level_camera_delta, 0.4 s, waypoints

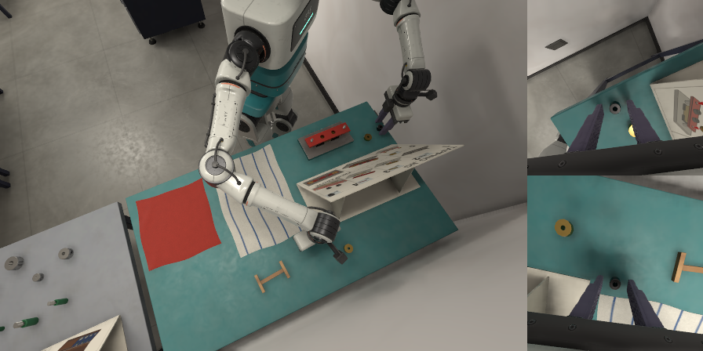R 134 881 99, 0 100 0, -89 0 -46, 48. L 448 880 538, 0 100 0, 10 0 -99, 46. Base. Camera 1758, -2 94 35, 100 2 0

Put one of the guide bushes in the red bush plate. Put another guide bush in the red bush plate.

R500502500500500500460 L500502500500500500460
